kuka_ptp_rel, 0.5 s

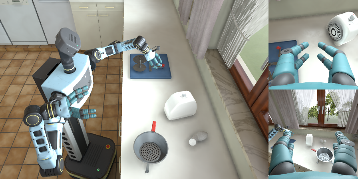R joints 38 54 47 139 -74 89 -66, 311 -256 1464, 77 63 -7, 63 -77 -7, 112, tips 19 -66 131, 19 66 131, -19 66 131, -19 -66 131. L joints 24 66 3 122 -122 94 -55, 504 390 1206, 64 10 -76, 16 -99 1, 23, tips 19 19 131, 19 -20 131, -19 -19 131, -19 20 131. Torso joints 801. Base. Camera 646 -721 2124, -19 66 -73, 96 29 1

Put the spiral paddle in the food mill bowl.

R: PTP_REL {A1 -0.03, A2 -0.02, A3 -0.05, A4 0.01, A5 -0.05, A6 -0.03, A7 -0.02}
L: PTP_REL {A1 -22.88, A2 -12.96, A3 28.57, A4 3.28, A5 -9.93, A6 5.84, A7 -6.88}
L: GRIP(23.0)
